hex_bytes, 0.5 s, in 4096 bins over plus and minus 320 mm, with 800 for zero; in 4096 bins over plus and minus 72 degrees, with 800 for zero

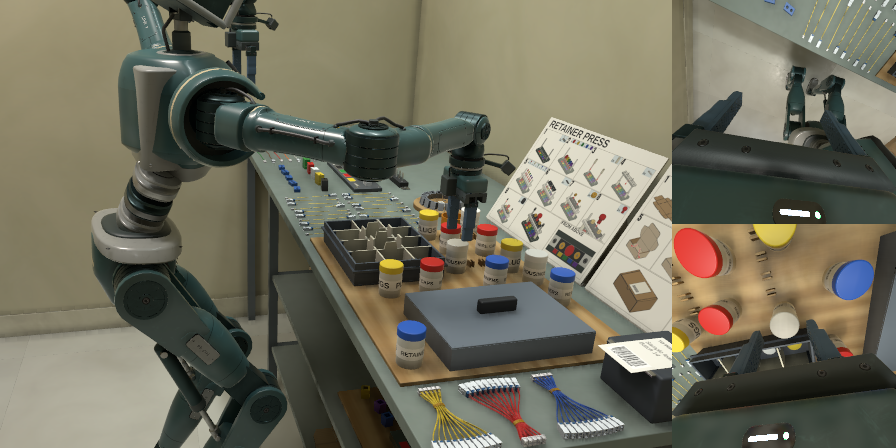R 271 467 1292, 0 100 0, 26 0 -97, 61. L -227 242 1751, 0 100 0, 41 0 -91, 110. Base. Camera 566, 1 34 94, 100 -4 0

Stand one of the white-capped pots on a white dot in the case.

7FE8028B28007FD803A35800800800800800800000800800800
